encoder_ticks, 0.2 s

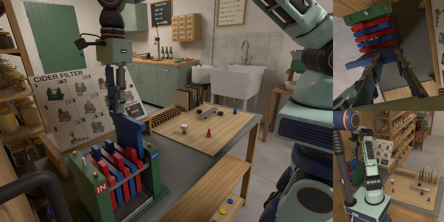R joints -35 43 18 66 -8 67 -38, 459 468 308, 0 12 -99, 100 -2 0, 31. Torso joints 445. Base. Camera -2 723 486, 65 -66 -38, -72 -69 -4
1646,2542,2255,2798,1952,2813,1617,31,445,0,0,2048

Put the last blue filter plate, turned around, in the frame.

1647,2555,2253,2819,1949,2779,1618,0,445,0,0,2048
